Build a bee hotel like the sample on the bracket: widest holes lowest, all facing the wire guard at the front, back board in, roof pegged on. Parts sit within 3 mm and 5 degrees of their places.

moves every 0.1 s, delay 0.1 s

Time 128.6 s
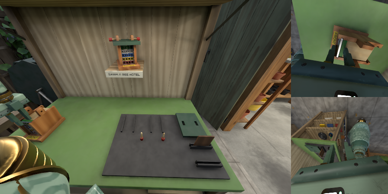C535 R637577249462588527505531405030e623539171 L353592331499600499509501600026e369544262 E534534

L500480499
L502469500
L511468500e501487501
L523477501
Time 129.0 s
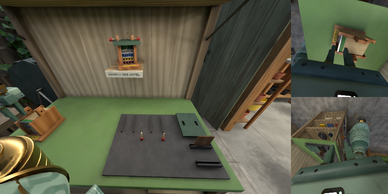C535 R637577249462588527505531405030e623539171 L354582331499600500509500600026e370539262 E534534

L536489502
L549497502500499500500
L558501502
L563503502e499513509
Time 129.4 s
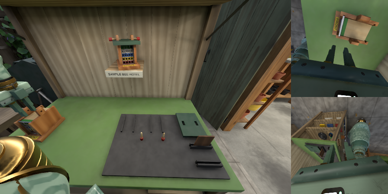C535 R637577248462588527506531405030e623539171 L371578332498600500508500600026e370538261 E534534

L563504503e500514517
L563503503500499498500e501511522
L564503503e503512530
L565503502
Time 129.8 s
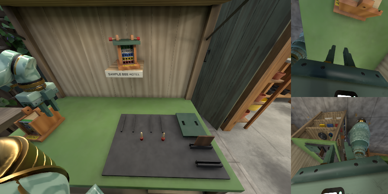C535 R637577248462588527506531405030e623539171 L397580333499600500507500600026e370543267 E534534

L564503502
L564503502499500499500
L565503501
L564503499500499499500
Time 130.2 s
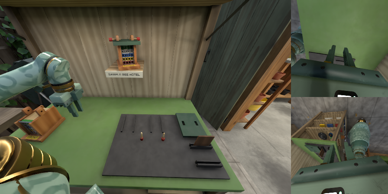C535 R637578249462588527505531405030e623539171 L424581333499600500507501600026e373546284 E534534

L564502499
L564502498
L564503498
L564503497
